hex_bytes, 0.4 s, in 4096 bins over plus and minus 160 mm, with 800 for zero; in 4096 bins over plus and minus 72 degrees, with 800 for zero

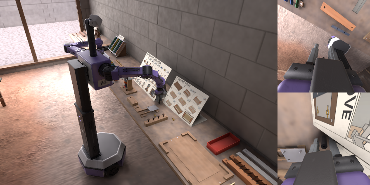R 194 1095 1629, 0 100 0, 80 1 60, 34. L -451 878 2166, 0 100 0, 71 0 -71, 34. Base. Camera 1131, 0 52 85, 100 1 0

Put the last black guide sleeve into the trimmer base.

801801775800800800FFF800800800800800800A3B800800800
